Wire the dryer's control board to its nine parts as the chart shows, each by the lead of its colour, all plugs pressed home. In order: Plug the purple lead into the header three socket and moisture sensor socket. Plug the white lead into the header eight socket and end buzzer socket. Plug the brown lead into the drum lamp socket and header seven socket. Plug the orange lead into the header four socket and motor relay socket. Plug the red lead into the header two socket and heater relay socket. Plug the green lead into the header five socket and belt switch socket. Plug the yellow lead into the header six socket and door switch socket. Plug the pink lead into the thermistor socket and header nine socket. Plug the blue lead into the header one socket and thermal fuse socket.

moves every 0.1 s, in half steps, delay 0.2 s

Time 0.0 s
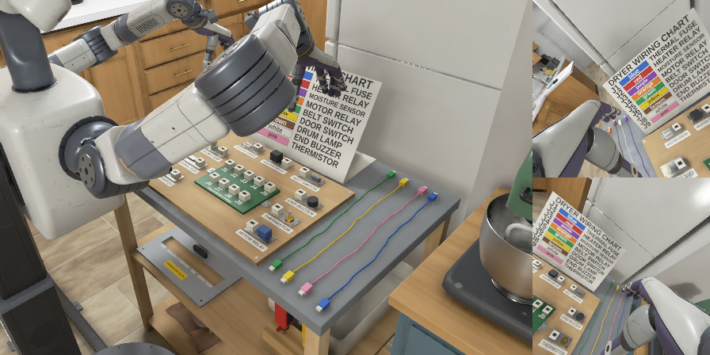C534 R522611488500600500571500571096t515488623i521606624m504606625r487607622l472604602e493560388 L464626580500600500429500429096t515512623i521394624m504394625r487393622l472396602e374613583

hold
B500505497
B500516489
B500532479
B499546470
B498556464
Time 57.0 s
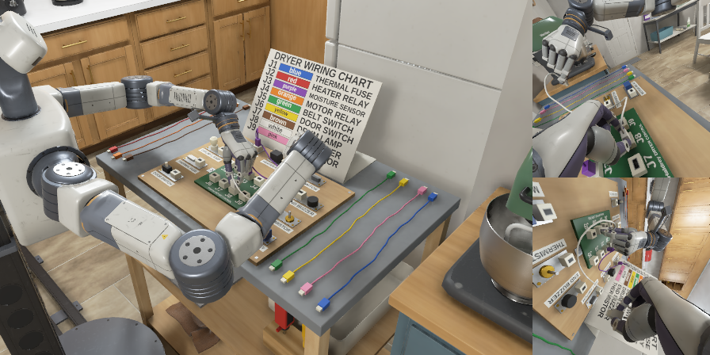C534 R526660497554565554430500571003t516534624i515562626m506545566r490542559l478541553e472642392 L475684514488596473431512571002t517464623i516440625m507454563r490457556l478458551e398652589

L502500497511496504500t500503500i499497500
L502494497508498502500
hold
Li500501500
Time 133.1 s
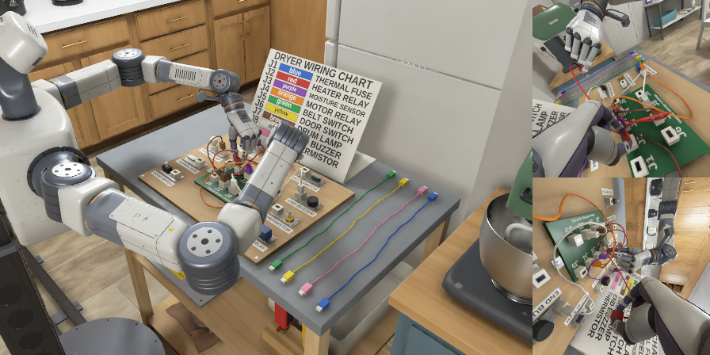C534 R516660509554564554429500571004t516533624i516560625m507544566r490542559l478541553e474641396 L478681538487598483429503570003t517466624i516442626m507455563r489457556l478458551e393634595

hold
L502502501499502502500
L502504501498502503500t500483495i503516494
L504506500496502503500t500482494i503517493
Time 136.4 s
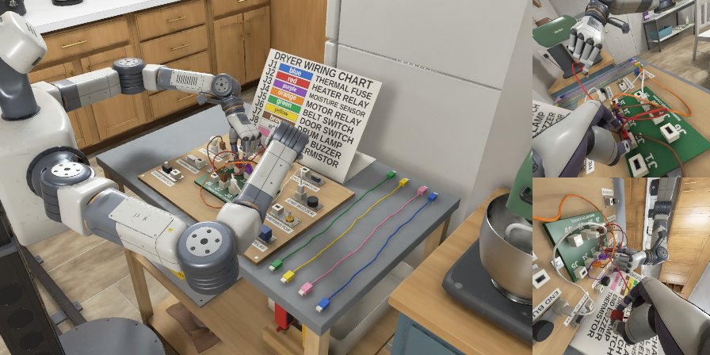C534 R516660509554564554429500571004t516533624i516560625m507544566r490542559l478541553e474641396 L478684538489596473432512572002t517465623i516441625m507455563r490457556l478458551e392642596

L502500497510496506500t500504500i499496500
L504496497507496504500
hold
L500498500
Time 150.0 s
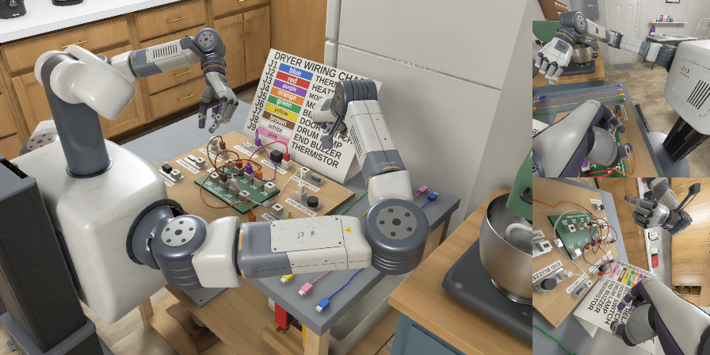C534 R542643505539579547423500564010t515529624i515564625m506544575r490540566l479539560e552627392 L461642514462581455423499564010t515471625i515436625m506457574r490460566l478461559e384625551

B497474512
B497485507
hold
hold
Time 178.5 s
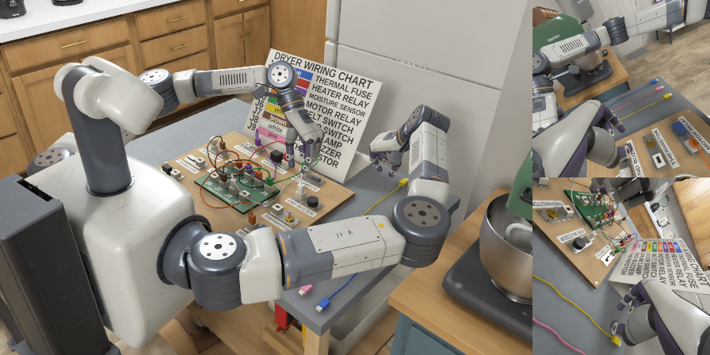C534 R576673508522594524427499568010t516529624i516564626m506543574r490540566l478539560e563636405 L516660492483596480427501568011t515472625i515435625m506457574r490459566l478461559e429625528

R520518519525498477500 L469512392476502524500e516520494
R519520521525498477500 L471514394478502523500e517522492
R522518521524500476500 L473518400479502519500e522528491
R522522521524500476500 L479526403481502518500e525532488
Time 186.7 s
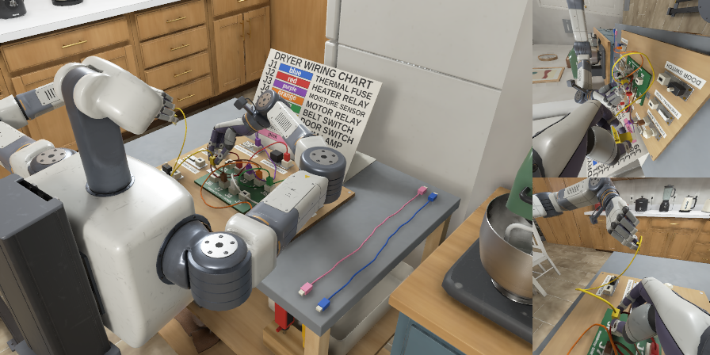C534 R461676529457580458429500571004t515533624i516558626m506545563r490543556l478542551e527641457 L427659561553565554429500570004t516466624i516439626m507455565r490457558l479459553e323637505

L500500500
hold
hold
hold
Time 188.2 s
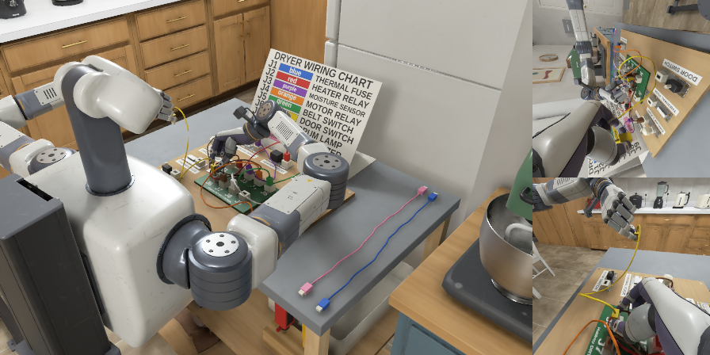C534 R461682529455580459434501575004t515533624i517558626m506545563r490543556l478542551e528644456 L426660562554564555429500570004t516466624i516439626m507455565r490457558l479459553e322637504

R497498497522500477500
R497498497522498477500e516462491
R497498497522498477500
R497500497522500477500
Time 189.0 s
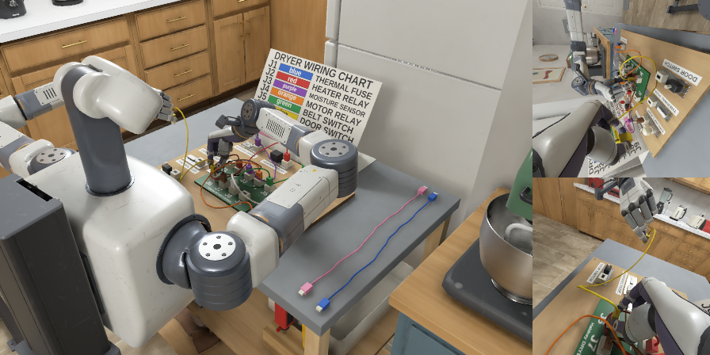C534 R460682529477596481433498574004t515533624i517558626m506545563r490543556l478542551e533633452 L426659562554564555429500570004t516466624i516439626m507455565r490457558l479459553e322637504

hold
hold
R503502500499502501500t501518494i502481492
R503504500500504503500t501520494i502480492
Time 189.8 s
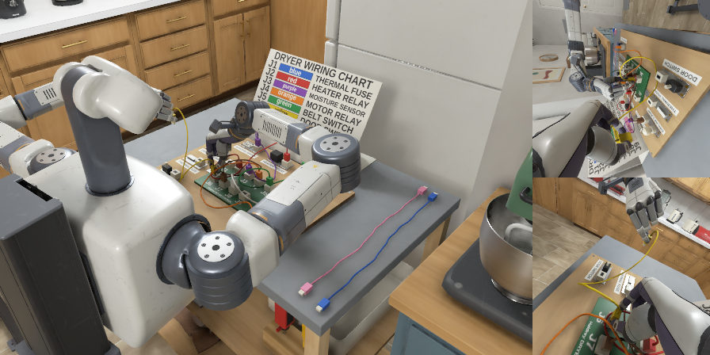C534 R460682529482598487434497575004t515533625i516558626m506545563r490543556l478542551e534630451 L426659562554564555429500570004t516466624i516439626m507455565r490457558l479459553e322637504

R501512501501500501500
R500512500
hold
R500512500
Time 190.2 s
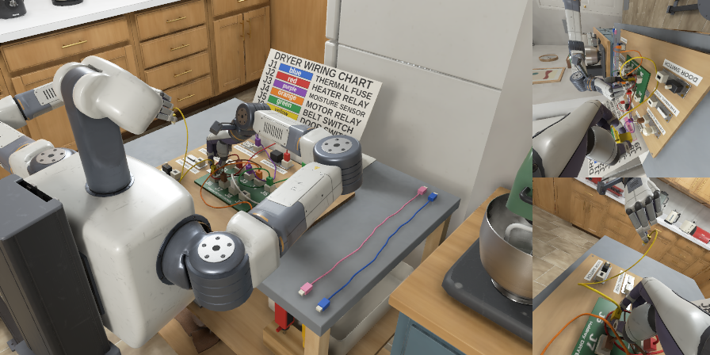C534 R461682529481597489435496576004t515532624i516557626m506545563r490543556l478542551e534631451 L426659561554564555429499570004t516466624i516439626m507455565r490457558l479459553e322637504

hold
hold
Rt503529488i506471486
R500510500500498497500t504534485i507467482e494492505
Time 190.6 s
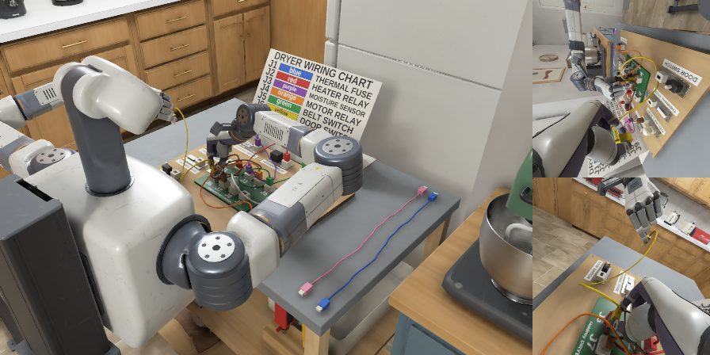C534 R460683529480597489435495576003t515533624i516558626m506545563r490543556l478542551e535631451 L426659561554564555429500570004t516466624i516439626m507455565r490457558l479459553e322637504

R500512500500496494500i507466482e494488503
R499512499500496494500e496492501
R499516499500498497500t504534484e500506500
R501518499501500499500
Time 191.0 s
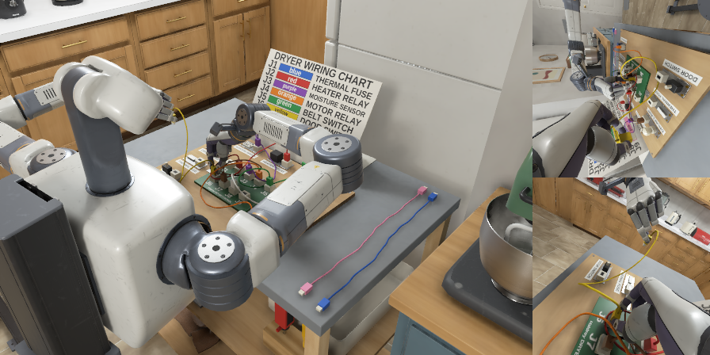C534 R460683529482598489434496575003t515533624i516557626m506545563r490543556l478542551e534629451 L426659561554564555429500570004t516466624i516439626m507455565r490457558l479459553e322637504

R501522499501500501500
R501524499501500501500
R501526499501500501500
R501524499501498501500
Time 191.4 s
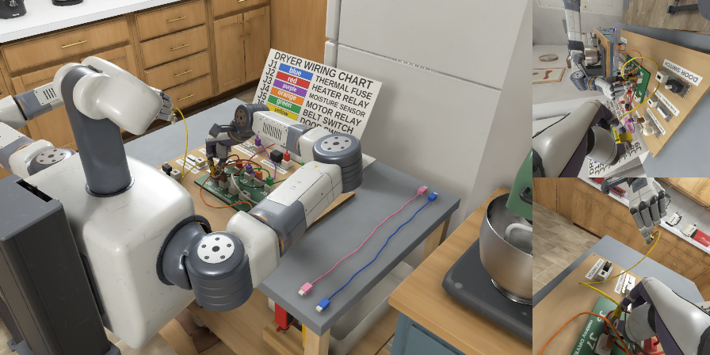C534 R460683528482598491433495574002t515534624i516558626m506545563r490543556l478542551e534630451 L426659561554564555429499570004t516466624i516439626m507455565r490457558l479459553e322637504

R500522497501494501500
R499522499500492500500
R499522499499500499500
R499522499499508499500
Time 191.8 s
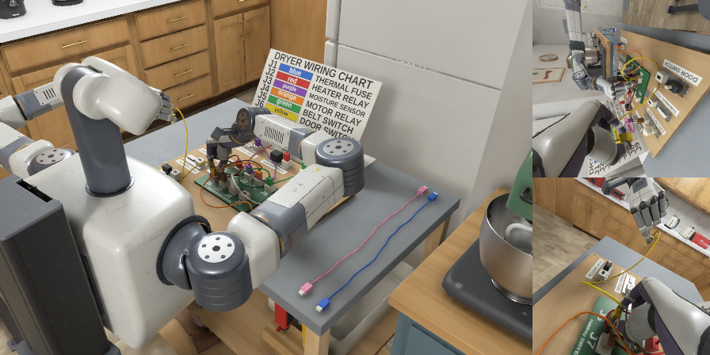C534 R461684528481598492433493573002t515534624i516558626m506545563r490543556l478542551e535632450 L426659561554564555429499570004t516466624i516439626m507455565r490457558l479459553e322637504

R500522497499510499500
hold
hold
hold
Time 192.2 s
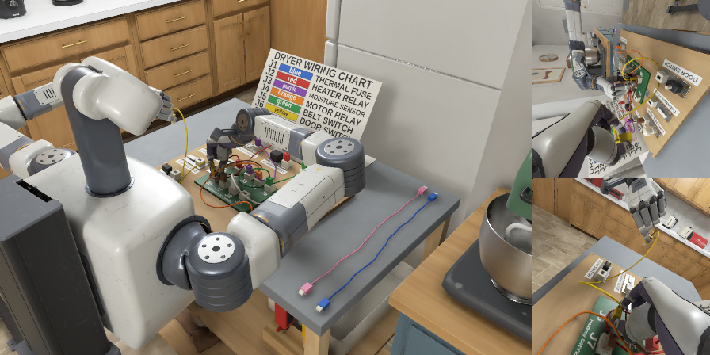C534 R461684528481598493435492575002t515534624i516558626m506545563r490543556l478542551e536631450 L426659561554564555429499570004t516466624i516439626m507455565r490457558l479459553e322637504

R500516500496498498500t504530487i506468484m500500501l500500501
R499510501493496495500t502517494i503482492m500500502r500498504l501499503
R498504504492496494500t501500499i500500498m500500506r500497508l501498507
R498500504492496494500t500495500i499506499m500499506r500498505l500498505
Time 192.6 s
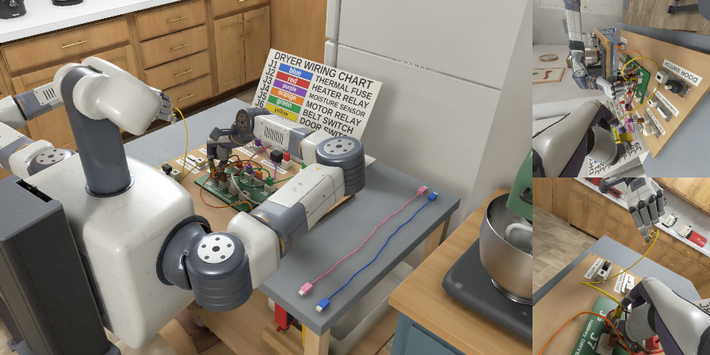C534 R461684528481598492435494576002t515534624i516558626m506545563r490543556l478542551e536631450 L426659561554564555429499570004t516466624i516439626m507455565r490457558l479459553e322637504

R500498503t500495501i499507500m500499505r500499503
Rt500496501i499507500m500500503r500500502l500500502
Rt500497501m500500502
Rt500498500i500501500m500500502r500500502
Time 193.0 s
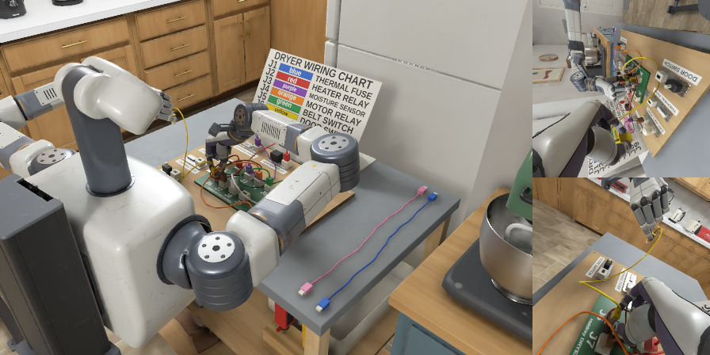C534 R461684529484598487433499574009t515529624i515564625m507544570r490540563l478539557e533630452 L426660562554564555429500570004t516466624i516439626m507455565r490457558l479459553e322637504

Ri500499500m500500502r500500502l501500501
Rm500500502
hold
R500496500m500500502l500500501
R501490501t499500500
R503476503
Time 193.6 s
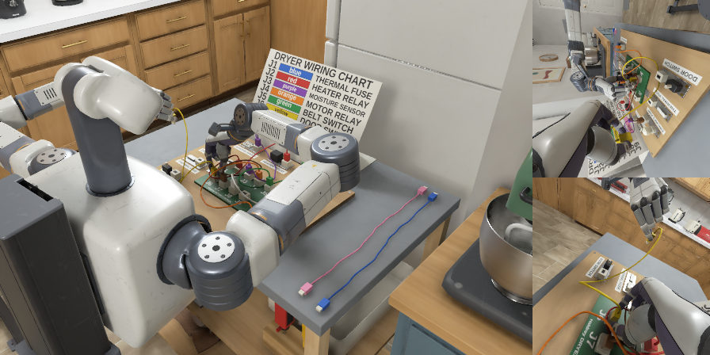C534 R461684529484598488433499574012t515527624i515565625m507544573r490540566l479539559e533630452 L426659562554564555429500570004t516466624i516439626m507455565r490457558l479459553e322637504

R504462504t500501500e496478501
R508450506e497470497 L500500494
R514444506501498499500 L502502485
R529450506502498496500t500501500 L503502462
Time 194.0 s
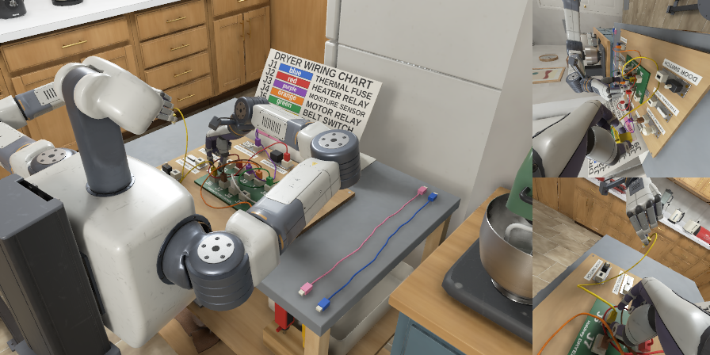C534 R461679529484598488433499574012t515528624i515565625m507544574r490540566l479539560e533628452 L426660562554564555429500570004t516466624i516439626m507455565r490457558l479459553e322637504

R549458509505498493500 L506504435
R569472510508496490500 L507506413
R586482511512494486500 L509510397
R593490513513496485500 L509520400
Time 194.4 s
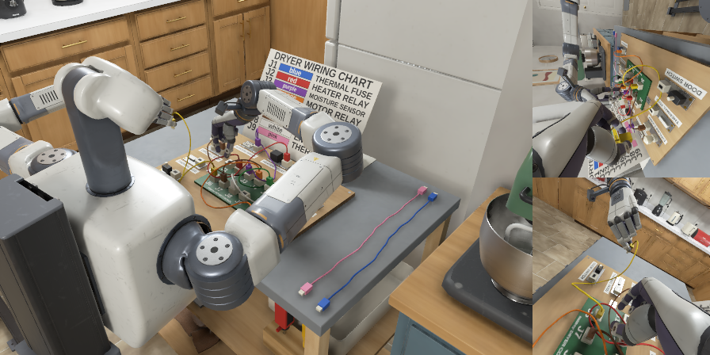C534 R468670531488599489432499573011t515529624i515565625m507544574r490540566l479539560e534623450 L427660553553564555429499570004t516466624i516439626m507455565r490457558l479459553e320637501

R587494512512496486500e524494476 L507534415
R570496509509496489500 L504552442t501494499i500506498m500501501r500501500
R551498508506496492500 L503568468t501495499
R528500504503498494500 L502572487
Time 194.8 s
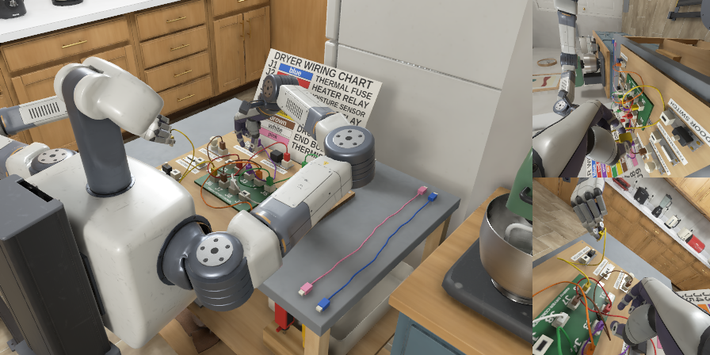C534 R485668533497600497430500571010t515529624i515565625m507544574r490540566l479539560e539623446 L428665535553564555428499570004t516466624i516439626m507455565r490457558l479459553e315637493

L500564497
L499548501i501505498
R500500500 L499530501
L500514500
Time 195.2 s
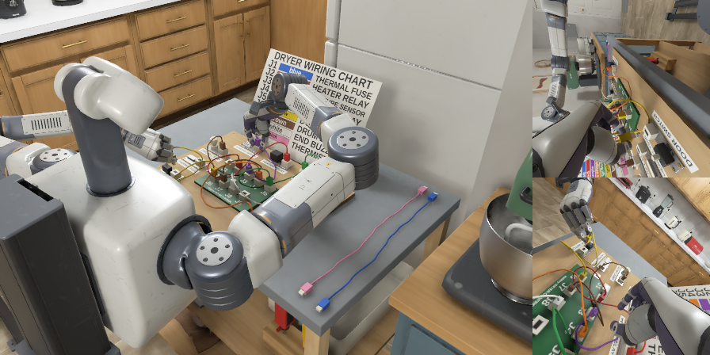C534 R491667534500600499429500570010t515529624i515565625m507544574r490540566l479539560e540623444 L429678532554564555429500570004t516467625i516440625m507456566r490458558l479459553e314637491

hold
hold
hold
L501506501504502499500
L504512502506502497500
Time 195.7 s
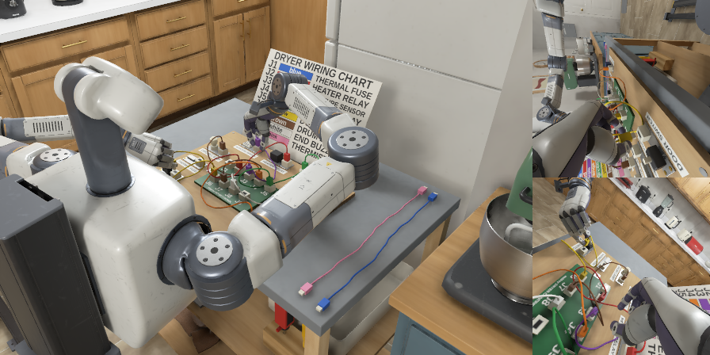C534 R491667534500600499429500570010t515529624i515565625m507544574r490540566l479539560e540623444 L429681532554564555429500570004t516467625i516440625m507456566r490458558l479459553e314636491

L504514502504502499500
L501510501
L500508500
L500506500497500500500
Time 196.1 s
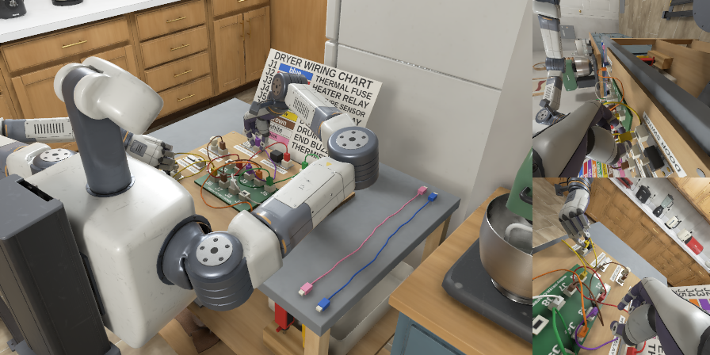C534 R491667534500600499429500570010t515529624i515565625m507544574r490540566l479539560e540623444 L429682532555562556430498571004t516467625i516440625m507456566r490458558l479459553e314637492

L501502501488500508500
L504500504478498520500
L504498504470498527500
L505498506470498530500
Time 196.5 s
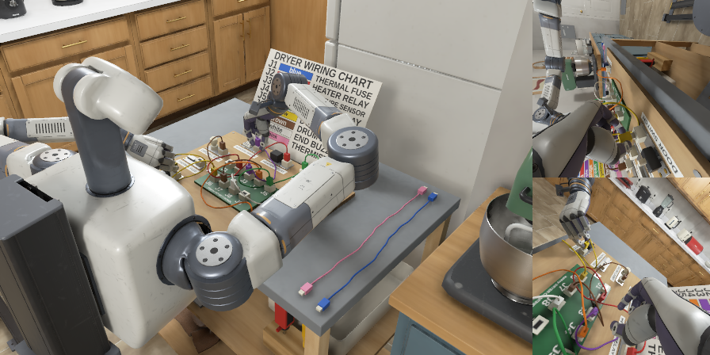C534 R491667534500600499429500570010t515529624i515565625m507544574r490540566l479539560e540623444 L429683532553567553430499571004t516467625i516440625m507456566r490458558l479459553e315637493

L504496504472498528500t502493498i501506499
L504496504472498528500t502492497i501507498m500499499r500499499
L504498504469498528500t501493498m500499498l500500499
L505498506469498528500t500496499i500506499m500500499
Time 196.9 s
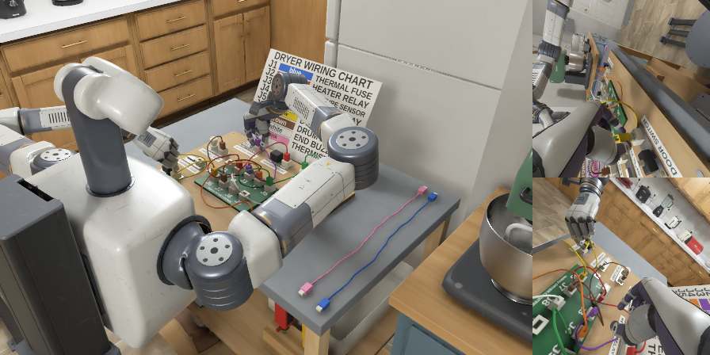C534 R491667534500600499429500570010t515529624i515565625m507544574r490540566l479539560e540622444 L430683533538584539429499570004t516466624i516439625m507456566r490458558l479459553e320637502

L505498506472498528500
L505498506473498527500t500495499i501505499m500500501r500500501l500500501e543500547
L504500502482498519500t500493498i501506498e530498532
hold
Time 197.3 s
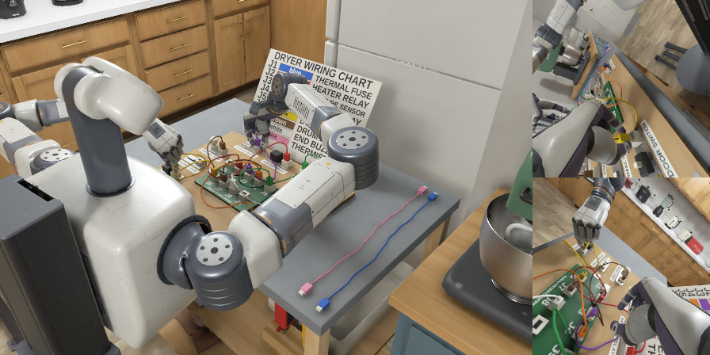C534 R491667534500600499429500570010t515529624i515565625m507544574r490540566l479539560e540622444 L430683533520596521428500569004t516467624i515440626m507456564r490457558l478459552e328638512

hold
hold
hold
hold
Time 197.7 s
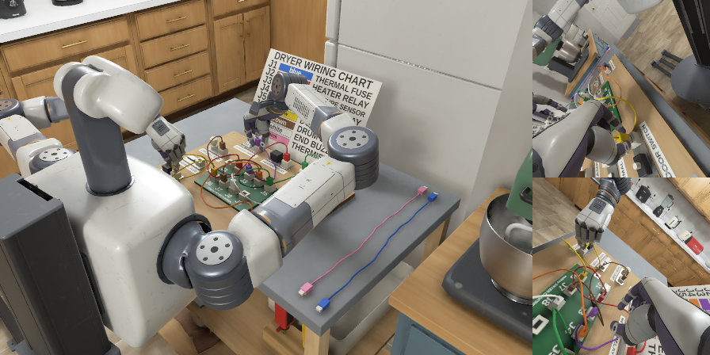C534 R491667534500600499429500570010t515529624i515565625m507544574r490540566l479539560e540622444 L430683533514598516427499569004t515466624i516439625m507455565r490458559l478459553e332638516

hold
L500502500
hold
hold
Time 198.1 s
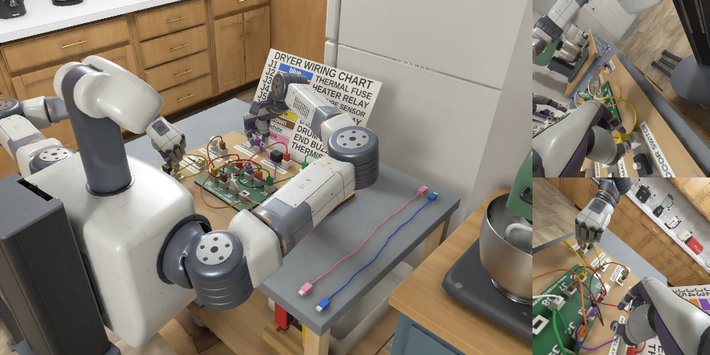C534 R491667534500600499429500570010t515529624i515565625m507544574r490540566l479539560e540622444 L430683533514598516427499569004t515466624i516439625m507455565r490458559l478459553e332638516

L499504501494500497500t501492498i501508498
L498504504490500492500t501490497i502510497m500500499r500500499l501500499
L498506504490500492500t501488497i502511497r500500498
L500508503493500495500t501487496i502513496m500500498l500499498
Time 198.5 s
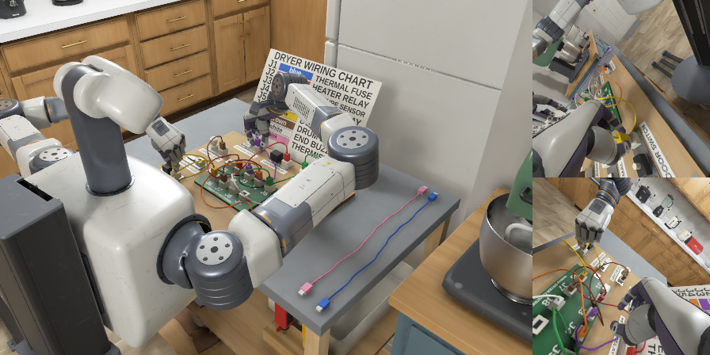C534 R491667534500600499429500570010t515529624i515565625m507544574r490540566l479539560e540622444 L430684533515598514427502569004t515466624i515439625m507455565r490458559l478459553e332638516

L499510501494500497500t502485495i502515495
L499510501t502483495i502517494r499499499
L499510501t502482494i503518493
L501510501
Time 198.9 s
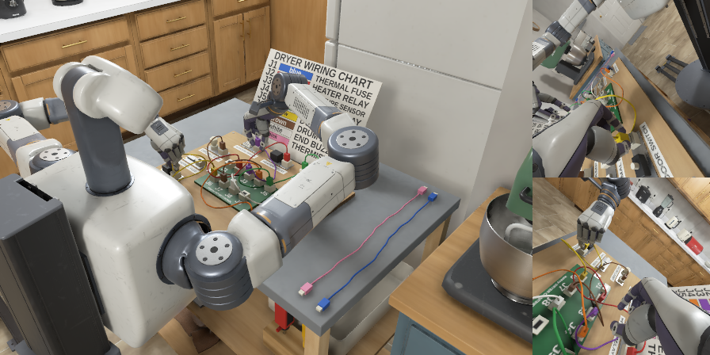C534 R491667534500600499429500570010t515529624i515565625m507544574r490540566l479539560e540622444 L430684533519598510427507568003t515465624i516440625m507455563r490458557l478458551e332639515

L501510501r500500499
Li503518493
hold
hold
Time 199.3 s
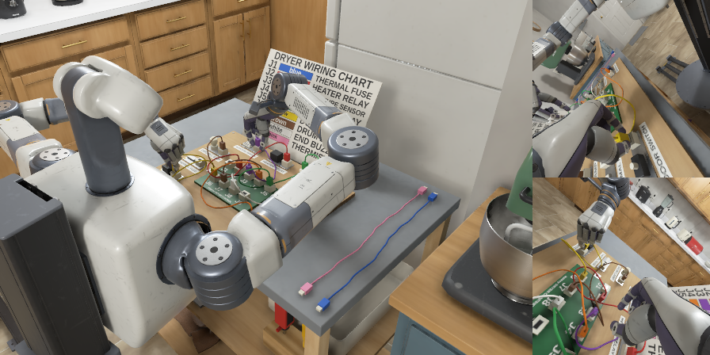C534 R491667534500600499429500570010t515529624i515565625m507544574r490540566l479539560e540622444 L430684533519598510427508568002t514465624i516440625m507455563r490457556l478458551e332639515

hold
L501510501500500500500t504473488i505526488
Lt504468485i506531485
L500512500501500499500i506531484
L500514500t505468485
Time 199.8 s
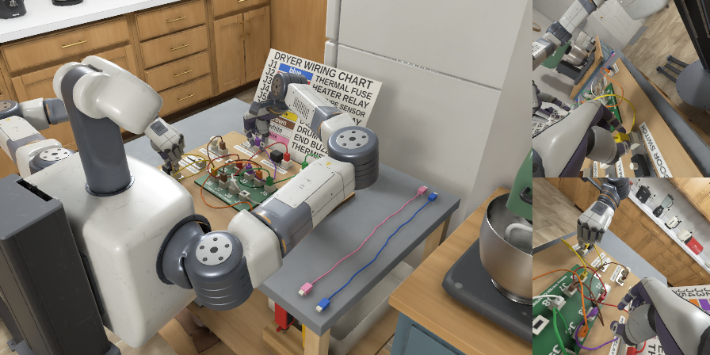C534 R491667534500600499429500570010t515529624i515565625m507544574r490540566l479539560e540622444 L430684533519598510427508568002t514465624i516440625m507455563r490457556l478458551e332639515

L500518503499500499500
L501520504496500498500
L501522504496500498500
L503522503496500498500
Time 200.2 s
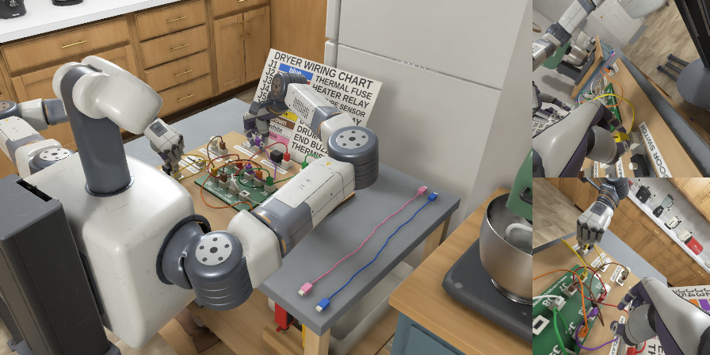C534 R491667534500600500429500570010t515529624i515565625m507544574r490540566l479539560e540622444 L430685533521597511427508568001t514464624i516440625m507455563r490457556l478458551e331639514

L503520503
L503520503497496500500
L503522503497492500500
L503520503497500500500
